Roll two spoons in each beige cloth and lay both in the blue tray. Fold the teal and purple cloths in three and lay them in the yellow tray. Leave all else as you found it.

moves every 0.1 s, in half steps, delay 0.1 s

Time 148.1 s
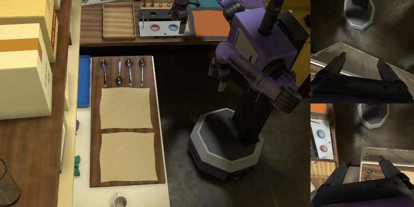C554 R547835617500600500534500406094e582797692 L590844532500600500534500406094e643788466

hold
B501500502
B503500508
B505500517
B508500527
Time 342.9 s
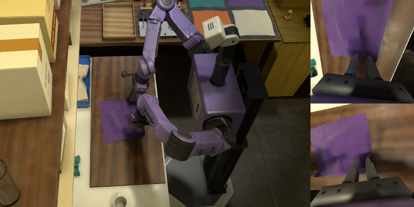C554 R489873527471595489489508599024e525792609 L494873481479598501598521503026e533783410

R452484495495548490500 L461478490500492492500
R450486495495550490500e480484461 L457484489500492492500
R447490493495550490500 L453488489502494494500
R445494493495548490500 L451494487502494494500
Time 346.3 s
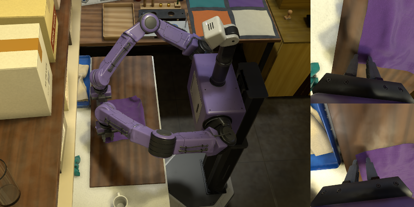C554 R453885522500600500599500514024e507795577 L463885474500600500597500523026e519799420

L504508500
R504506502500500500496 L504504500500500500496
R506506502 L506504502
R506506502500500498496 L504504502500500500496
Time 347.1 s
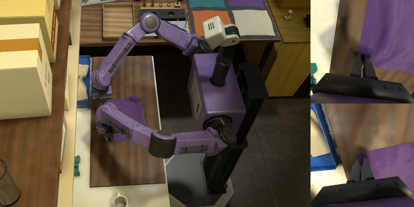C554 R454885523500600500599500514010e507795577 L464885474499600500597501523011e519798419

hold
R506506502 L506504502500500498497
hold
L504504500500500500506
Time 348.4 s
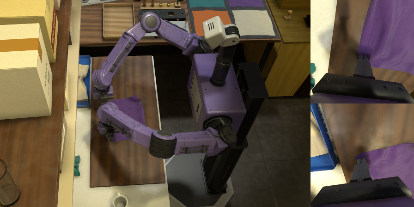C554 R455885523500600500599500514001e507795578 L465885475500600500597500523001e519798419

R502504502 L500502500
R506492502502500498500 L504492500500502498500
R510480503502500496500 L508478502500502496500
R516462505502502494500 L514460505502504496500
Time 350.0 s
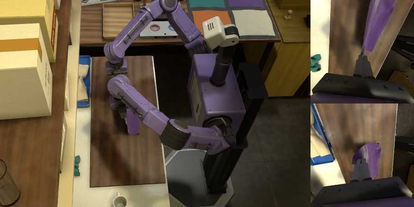C554 R477846535508600501599492510002e529776595 L484846487508600501598492515001e531780420

R578418561502502494500 L570418562500504494500
R580426565502502494500e574496566 L572426566500506494500
R580432569502502492500e565516574 L570432566
R578438567502502492500e553534581 L570440568502506494500
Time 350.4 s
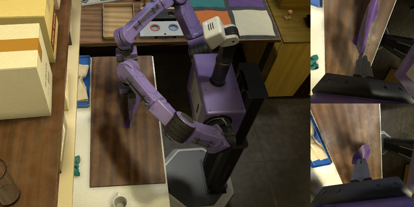C554 R489834544510599501599490509002e541774605 L494834496511599501599489513001e534775425

R574446568502502492500e545546579 L566446566502504494500
R570454566e539552574 L564454564502504494500
R566460564502502494500e534556566 L560460560502504494500
R560466558502502494500e530552556 L556466557502504494500
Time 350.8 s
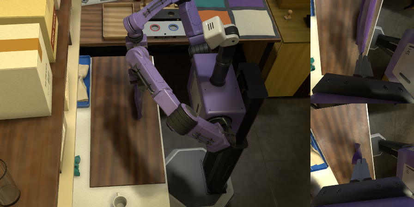C554 R500827554513599501599487508002e547782617 L504826506513599501599487510001e536772431

R553472553502504494500e527548546 L549472551502504494500
R545478545502504494500e520540535 L541478544500504494500
R536484538502502494500e516534527 L532484536500506494500
R524488525e509524517 L522490525
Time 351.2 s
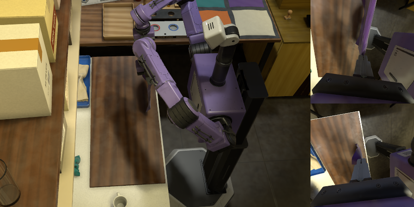C554 R507823562516599501599484506002e551789624 L511822514516599501598484508001e536770437

hold
hold
L502498500502500500500
L500500498
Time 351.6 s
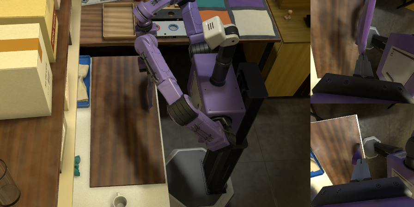C554 R509822564517599501598483506002e552791625 L513822516517598501598483507001e536770438

hold
hold
L500500500
hold
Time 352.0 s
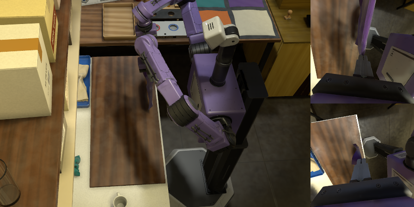C554 R509822564517599501598483506002e552791625 L513822516517599501598483507001e536770438

hold
hold
hold
hold
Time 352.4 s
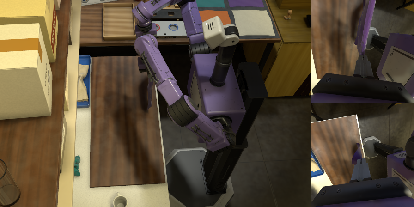C554 R509822564517599501598483506002e552791625 L513822516517598501598483507001e536770438

hold
hold
hold
hold
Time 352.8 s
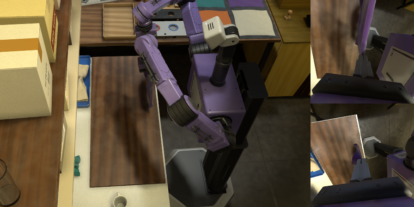C554 R509822564517599501598483506002e552791625 L513822516517599501598483507001e536770438

hold
hold
hold
hold
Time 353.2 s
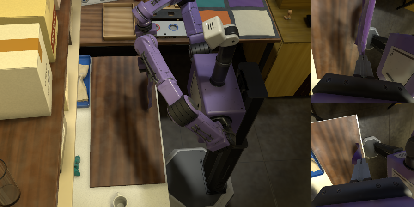C554 R509822564517599501598483506002e552791625 L513822516517599501598483507001e536770438

hold
hold
hold
hold
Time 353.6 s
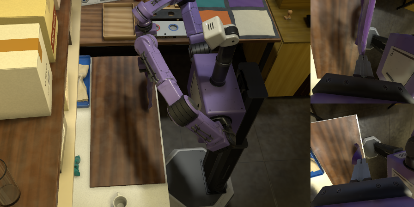C554 R509822564517599501598483506002e552791625 L513822516517599501598483507001e536770438

hold
R492512500e488510503 L492510498
R484522499e478518503 L484522499
R474534500e472524504 L474534498
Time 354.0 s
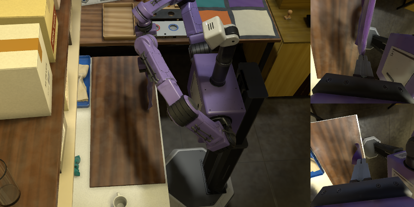C554 R508823564517599501598483506002e550792625 L512823515517599501598483507001e536771438

R466540498 L466540498
R460544498500502500500 L460544496
R456546497 L456546495e483516509
R450546495500502502500 L450548495500500502500e481518511
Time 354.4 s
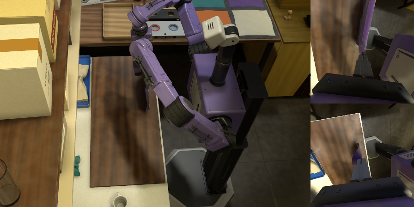C554 R502829563517598501598483506002e546794625 L506829515517598501598482507001e533773438

R444548495500500506500 L444548495500500506500
R438552496 L437552494
R436556494498500508500 L434556494498500508500
R432560494498500508500 L432558494
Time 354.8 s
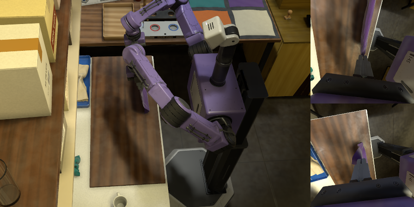C554 R493837563515599501599485506002e541796623 L497837514515599501599485507001e529777440

R432562494498500508500 L432562494498500508500
R432564496498500508500 L432564494500500508500
R432566494498500508500 L432566494500500508500
R430566494500500508500 L432568494500500508500
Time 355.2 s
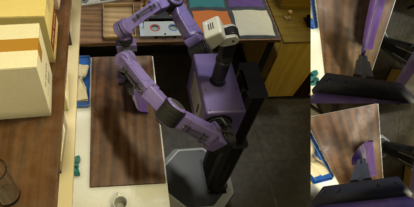C554 R483847562512599501599488506002e535799621 L487847514511599501599489507001e525782443

R430568494500500508500 L432568494500500508500
R432568494500500508500 L432568496498500508500
R434568494498500508500 L434568496498500508500
R434566496498500508500 L434566496
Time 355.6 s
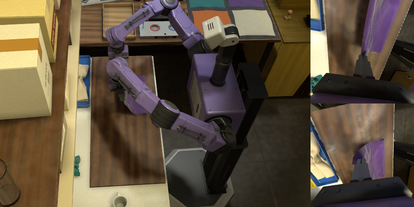C554 R472857561508600501599492506002e529801618 L476857513508600500599492508001e520788446

R436564496498500508500 L436564496500502508500
R438562496498500508500 L437560494500500508500
R440558496500500508500 L441556494500500508500
R444552495500500508500e469526480 L443552493500500508500
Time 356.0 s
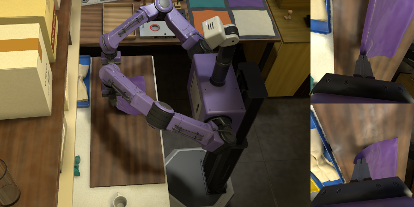C554 R463867560505600500600495506002e523804615 L466867512504600500600496507001e517796449

R446548495500500508500 L448550495500500508500
R450544495498500508500 L450546497
R452540497 L452540497498500506500
R458536497 L458536497
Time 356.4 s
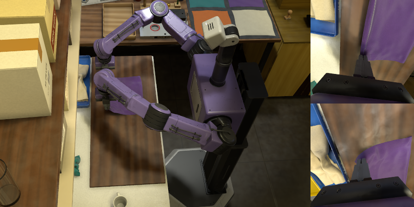C554 R454874560501600500600499506002e519808611 L458874512501600500600499507001e515802452

R464530496 L464530498
R476522497 L476522497
R486512499500502502500 L486512499
hold
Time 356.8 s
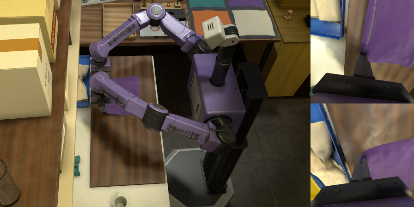C554 R450879559501600500600499506002e516810609 L454879511500600500600500507001e514807455

hold
hold
R502490500500500506500 L502488500500500506500
R504478500499500510500 L502478500501500510500
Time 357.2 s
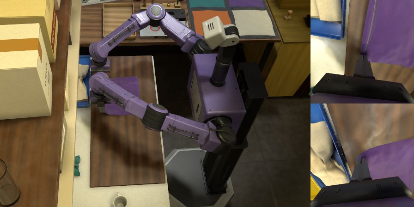C554 R449878560500600500600500506002e516809609 L453879511500600500600500507001e514807455

R506460500499500514500 L506460500499500514500e513454481
R510446499499500516500 L508446500499500516500e517446481
R512430499499500516500 L512430499499500518500
R512418501499500516500 L512420501499500518500
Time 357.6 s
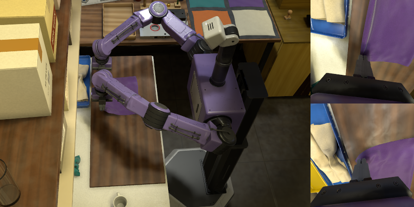C554 R451871560492600499599508506002e520807612 L454871511492600499599508507001e516799452

R512406501499500516500e534478524 L514408501499500516500
R514398501499500516500 L514398501499500516500
R514392501499500516500 L514390501499500516500
R512388501499500516500 L512386501499500516500
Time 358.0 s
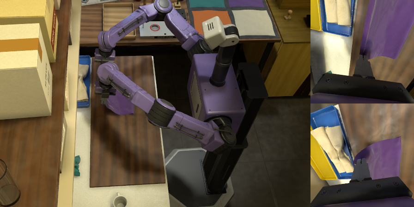C554 R452857560483598499598517506002e525803616 L456857511483598499598517507001e520790449

R508388500499500514500 L510388499499500514500
R504388500499500510500 L506388500499500510500
R502394500500500506500e509468491 L502394498
R500400498 L500400500
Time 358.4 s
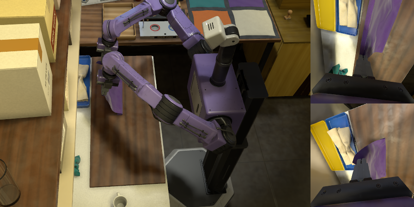C554 R453839560476597498597524505002e529798616 L457839511476597498597524507001e525782449

R500412498 L500412500
R500424500 L500424500
R500438500 L500440500
R502454500 L500454500
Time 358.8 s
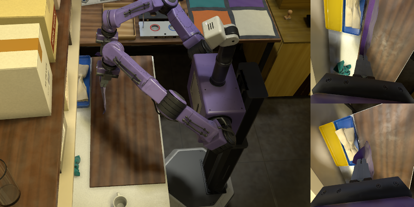C554 R453827560476597498597524506002e529793613 L457827511476597498597524507001e528779451

R500470500 L500470500
R500486500
hold
hold
